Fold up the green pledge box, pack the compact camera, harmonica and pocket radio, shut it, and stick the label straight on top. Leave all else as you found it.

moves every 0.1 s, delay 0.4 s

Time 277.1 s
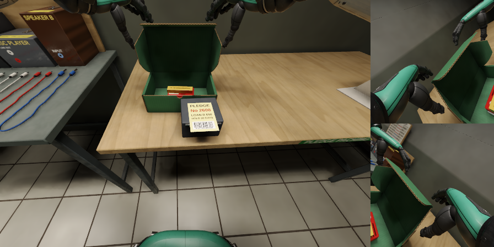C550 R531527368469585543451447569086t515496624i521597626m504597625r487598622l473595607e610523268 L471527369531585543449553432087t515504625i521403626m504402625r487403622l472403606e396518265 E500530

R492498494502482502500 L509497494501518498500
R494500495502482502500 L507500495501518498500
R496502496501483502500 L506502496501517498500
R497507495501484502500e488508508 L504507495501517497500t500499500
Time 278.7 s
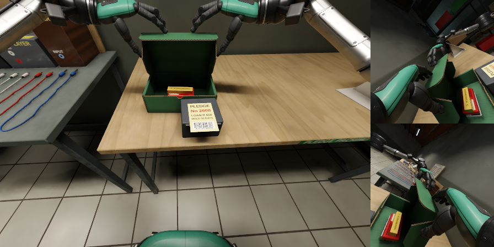C550 R522530357444581520421441518086t515496624i521597626m504597625r487598622l473595607e601536276 L480531357556580520422559481087t515504625i521401625m504402625r487403622l472403606e403532273 E500530

R497501498 L504502498501500501500
R497502495501499500500 L504504495i500503501
R498505491503498499500 L503506491502502501500
R500507487504497499500 L502509488503503501500
R500508486504497500500 L502511486504503501500t501500500
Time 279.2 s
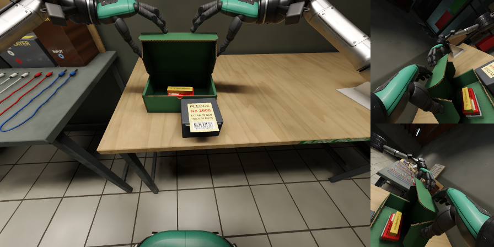C550 R521530357444581520421441518086t515496624i521597626m504597625r487598622l473595607e601536276 L480531357556581520421559481087t515504625i521402625m504402625r487403622l472403606e403532273 E500530

R500509486503497500500 L502512486503503501500
R500510488503497500500 L501512488503502501500
R501507491502498500500 L501510491502502502500i501501501
R501503496501499500500
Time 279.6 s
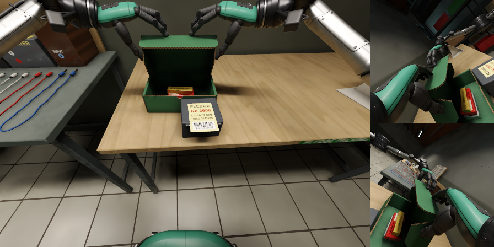C550 R520532354445581522420441514086t515496624i521597626m504597625r487598622l473595607e604538274 L481532354556580522421560485086t515504624i521403625m504402625r487403622l472403606e401534271 E500530

Lm501501501
Li500501500
R500500500
R501504496501499500500 L501506497501500501500t500499500i499499500r500501499l499500500
